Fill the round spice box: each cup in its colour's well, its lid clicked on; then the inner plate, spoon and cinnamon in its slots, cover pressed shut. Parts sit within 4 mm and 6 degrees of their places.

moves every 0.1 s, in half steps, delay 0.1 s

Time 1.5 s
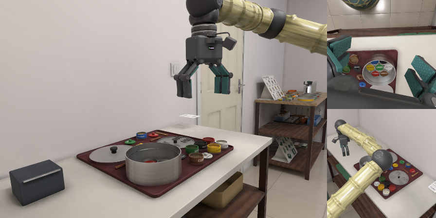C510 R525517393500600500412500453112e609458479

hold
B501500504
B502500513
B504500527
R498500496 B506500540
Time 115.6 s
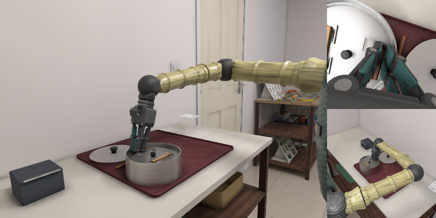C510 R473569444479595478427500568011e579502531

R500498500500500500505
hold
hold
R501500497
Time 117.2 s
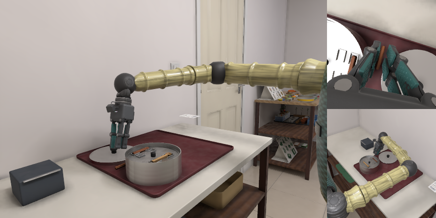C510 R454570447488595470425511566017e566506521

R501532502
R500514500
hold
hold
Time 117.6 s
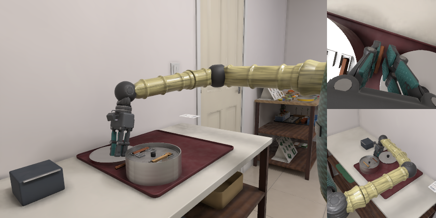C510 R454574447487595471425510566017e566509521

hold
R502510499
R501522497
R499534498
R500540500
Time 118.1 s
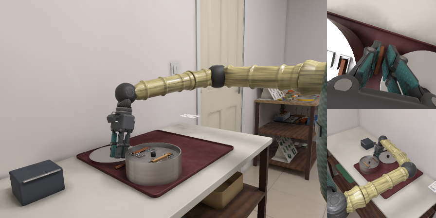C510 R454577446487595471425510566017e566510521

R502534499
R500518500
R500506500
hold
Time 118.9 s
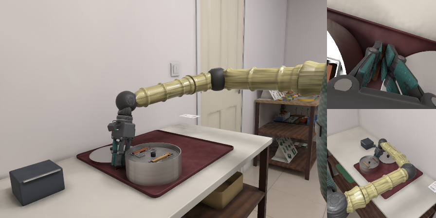C510 R454583447487595471426510566011e566513521

R500498500
R500488500
R500470500
R500442500e504478503
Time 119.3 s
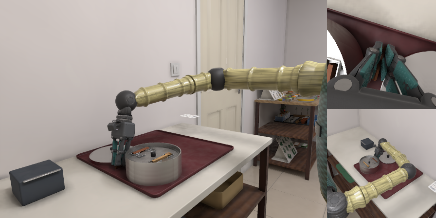C510 R454582447487595471426510566010e566511521

R502420499e504470503
R510414497
R520422492
R545452483
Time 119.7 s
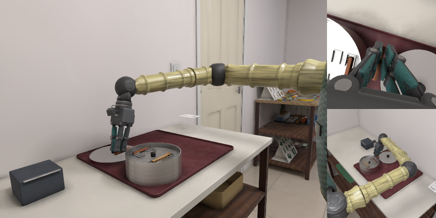C510 R456565446487595471426510566010e568503522

R567480476500502500500
R582496475500504500500
R584500474
R563500478499502498500
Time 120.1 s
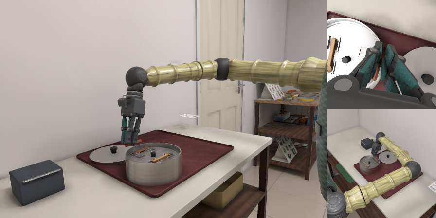C510 R471561441486595471427509568010e576500529

R537500485
R517502493
hold
R502500499
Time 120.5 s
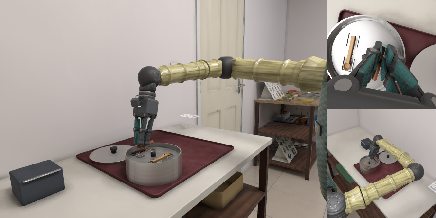C510 R478561439486595471428510568010e579499531

hold
R499502498
R498512501500498500500
R498522501500496500500
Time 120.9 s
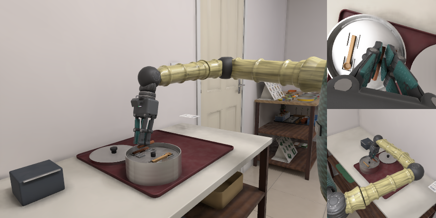C510 R478562439487595471427510568010e579500531

R500528500500496500500e498522501
R500530500
R500524500
R499516498
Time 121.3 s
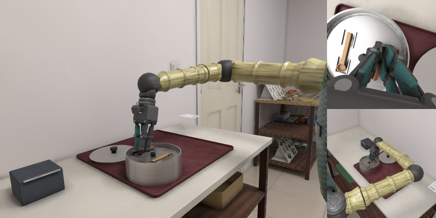C510 R478568439487595471426511566010e578503531

hold
hold
R500500500
hold
R500500500500500500506
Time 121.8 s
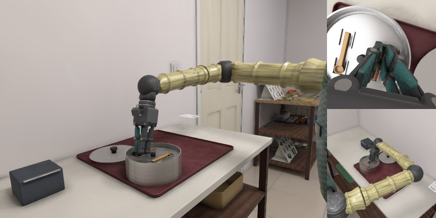C510 R478569439487595471426510566010e578504531

hold
hold
hold
R502498499
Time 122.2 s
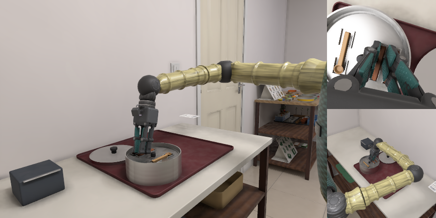C510 R478569439487595471426510566016e578504531

R502490499
R498478501
R492468506502500499500
R485468515504500498538
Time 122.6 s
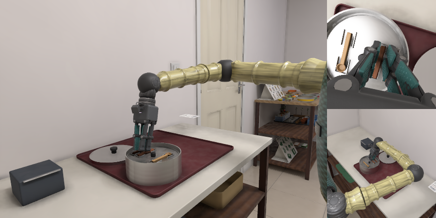C510 R477566439487595471426510566016e578503531

R470480529507500496500
R458494545511502494500
R443506559514502493500
R436510567517500493500e465494471
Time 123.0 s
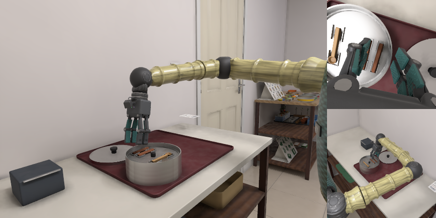C510 R470562447490597477427509568055e576499528

R434514568517500493500e461502469
R435516570517502493500
R433520571518502495500
R434524568518500495500
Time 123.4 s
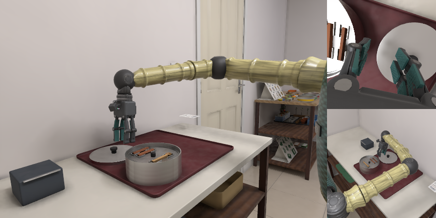C510 R454566465496599489428505569054e565499519

R440522563516500496500
R449520554513500495500
R466514538512500496500
R480508522
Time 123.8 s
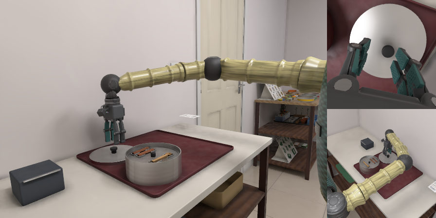C510 R443570476501600498428502569054e557500511

R489502510505500502500
hold
R499500498
hold
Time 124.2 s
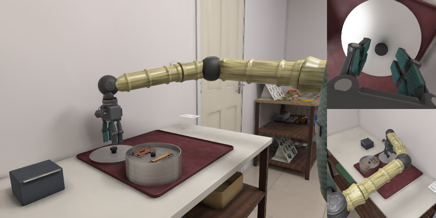C510 R442571478500600501428500569054e556500510

R500502500500500500494
R500512500
R499526498
R499540498
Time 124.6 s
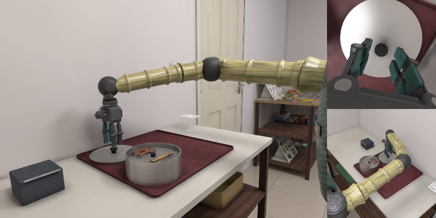C510 R442574478500600501428500569048e556501510

R499548498
R499540498
R502524499
hold
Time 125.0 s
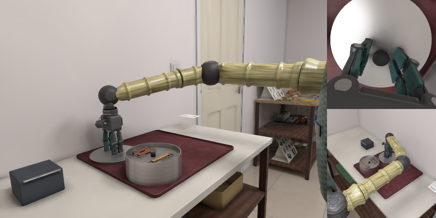C510 R442582478500600501428500569048e555505510

hold
hold
R499500498500500500460
R500500500500500500460
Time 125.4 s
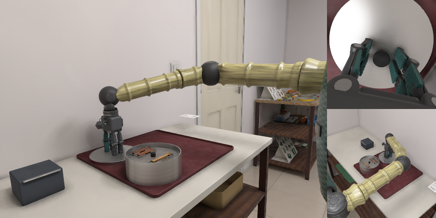C510 R442582478500600501428500569048e555505510

R500500500500500500460
R500500500500500500470
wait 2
R499494498
R499482498
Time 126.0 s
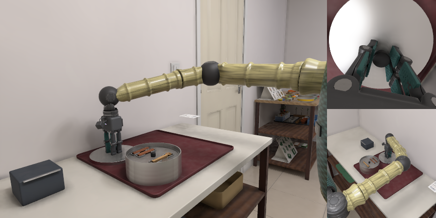C510 R442582478500600501428500569029e555505510

R503460496
R510438493
R520422483
R532414470e519458515
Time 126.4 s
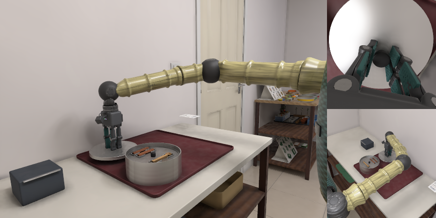C510 R442575477500600501428500569029e556501511

R546422458
R556438448
R567460438
R573480432
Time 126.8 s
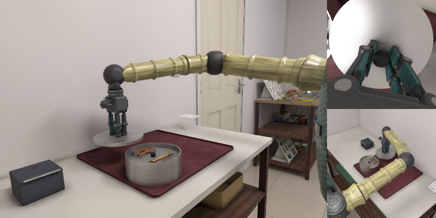C510 R453558467499600501428499569029e563490516

R576494429
R577498431
R577502431e516496514
R576504429
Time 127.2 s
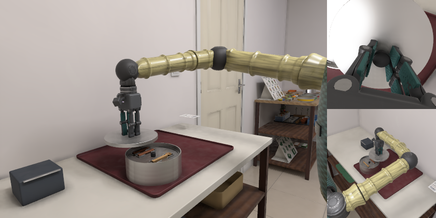C510 R470556452500600501428499569029e568487520

R571508433
R563512440
R550512453
R533510469
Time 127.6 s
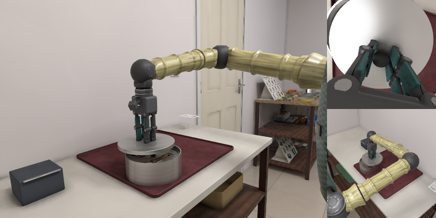C510 R483558440500600501428499569029e569486520

R517504484
R507500492
hold
hold
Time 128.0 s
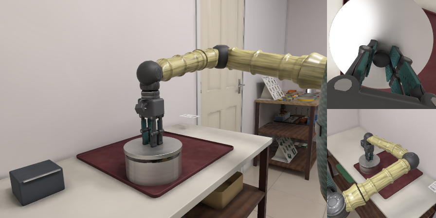C510 R488560435500600501428500569029e569486520

hold
R500506500
R499512498
R499518498
R500518500
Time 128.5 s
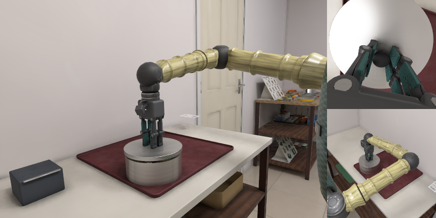C510 R487561435500600501428500569029e569486520

R500522500e496520502
R500526500
R502526499
R500528500
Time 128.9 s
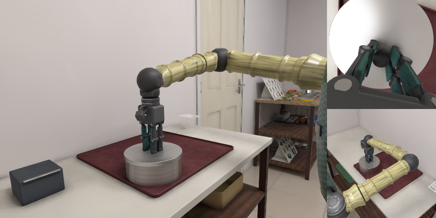C510 R487566435500600501428500569029e568490521

R500530500
hold
hold
R500520500
R500512500
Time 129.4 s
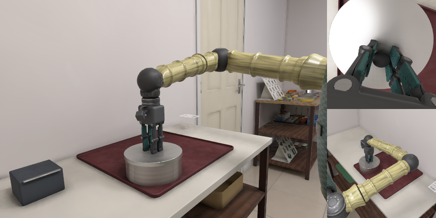C510 R487566435500600501428500569029e569490521

R500504500
R500496500
R500494500
hold
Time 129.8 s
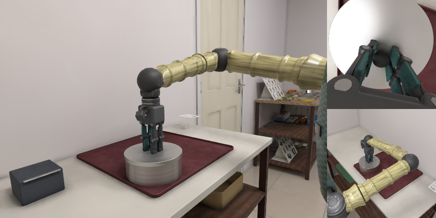C510 R487566435500600501428500569029e569489521

hold
R500496500500500500519
hold
R500496500
hold
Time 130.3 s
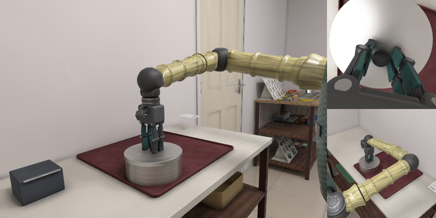C510 R487565435500600500428500569048e569489521

R499494498
R501482497
R504462498
R507438501
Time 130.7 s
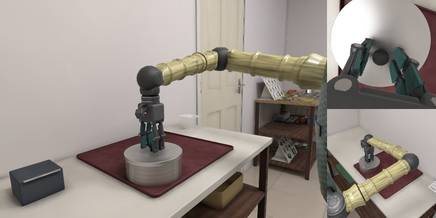C510 R487562435500600500428500569048e569487521

R520420499
R543416496e529462512
R559426496
R566438497
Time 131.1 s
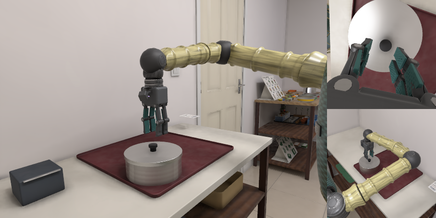C510 R492548435500600501428499569048e573480522

R557454497
R537470497
R519486497
R506496499501502497500
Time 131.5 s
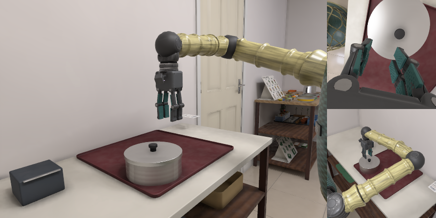C510 R504537434499600501428499569048e581474526

hold
hold
hold
hold
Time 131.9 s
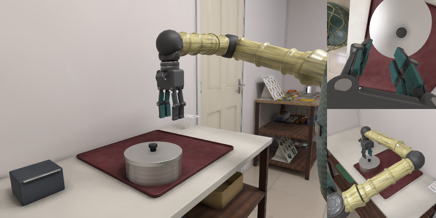C510 R505536434500600501428500570048e581473525

hold
R502500499
hold
R500500500
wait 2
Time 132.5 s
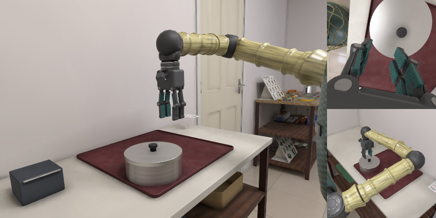C510 R505536434500600501428500570048e581473526

hold
hold
hold
hold
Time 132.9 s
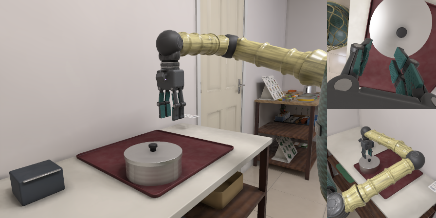C510 R505536434500600501428500570048e581473526

done
